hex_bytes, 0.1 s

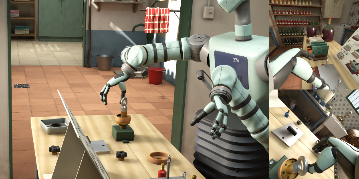R -55 430 1642, 0 100 -1, -98 0 -22, 47, tips 11 13 105, 17 73 106, 3 72 105. L 210 380 1203, -64 70 -31, -44 0 90, 81, tips 13 10 103, 18 -89 104, 3 -90 105. Base. Camera 571, 1 23 97, 100 -5 0

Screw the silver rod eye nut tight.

82A7EF7F88008008005017FB7ED800800800800800800800800800800800800800000800800800800800800800800800800800800
